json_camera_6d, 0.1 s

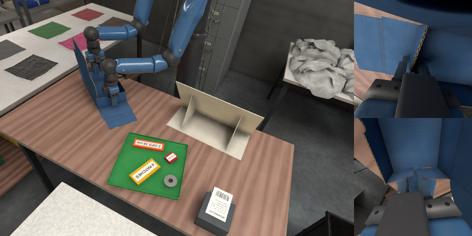R -473 -286 1310, -11 69 71, -80 36 -47, 27. L -353 -92 1212, -13 70 71, -53 -65 54, 32. Base. Camera 863, 12 -70 -70
{"right": {"position": [-0.473, -0.286, 1.310], "rotation": [0.588, 0.621, -0.518, -0.802, 0.364, -0.475], "gripper": 0.027}, "left": {"position": [-0.353, -0.092, 1.212], "rotation": [-0.838, 0.306, -0.452, -0.531, -0.650, 0.544], "gripper": 0.032}, "base": [0.000, 0.000, 0.000]}

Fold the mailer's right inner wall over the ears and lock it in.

{"right": {"position": [-0.476, -0.283, 1.313], "rotation": [0.583, 0.627, -0.516, -0.803, 0.349, -0.483], "gripper": 0.027}, "left": {"position": [-0.358, -0.081, 1.221], "rotation": [-0.838, 0.306, -0.451, -0.530, -0.649, 0.545], "gripper": 0.000}, "base": [0.000, 0.000, 0.000]}
